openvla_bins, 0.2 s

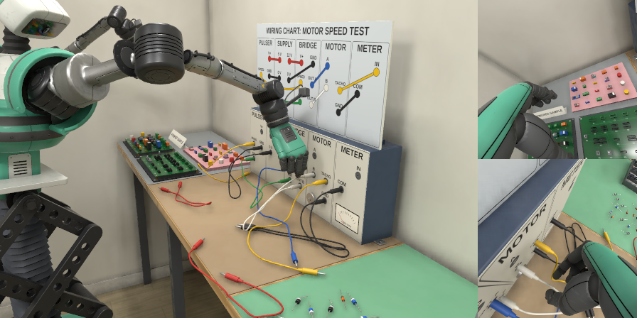R 149 29 1089, 6 74 67, 49 56 -67, 8, tips 15 30 124, 15 63 126, 6 44 74, -10 40 66, -21 39 59. L -318 -308 1466, 1 95 31, -70 23 -67, 96, tips 15 12 123, 21 -106 124, 4 -106 125, -13 -107 122, -28 -104 102. Base. Camera 510, -1 -95 -31

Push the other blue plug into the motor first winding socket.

120 134 112 122 110 121 20 128 128 128 128 128 128 128 128 128 128 128 128 128 128 128 128 128 128 128 128 128 255 128 128 128 128 128 128 128 128 128 128 128 128 128 128 128 128 128 128
